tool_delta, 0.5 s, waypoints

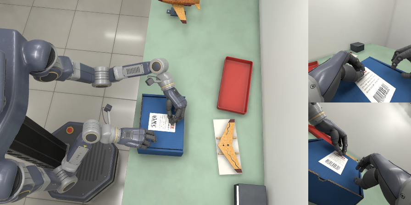R -23 1094 262, 53 85 -4, 84 -53 -6, 22, tips 15 28 124, 24 65 125, 6 65 125, -10 40 66, -21 39 60. L 77 1107 342, -14 70 -70, -82 32 48, 0, tips 15 -41 124, 24 -50 125, 6 -49 124, -10 -41 61, -22 -40 55. Base. Camera 1224, 0 93 36, 100 0 0

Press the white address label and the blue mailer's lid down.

R495501524500500499501t500500500i500500500m500499500r500501499l500500500 L509520505499500500501t500496499i499502499m500501500r501501500l500501500 B500500500
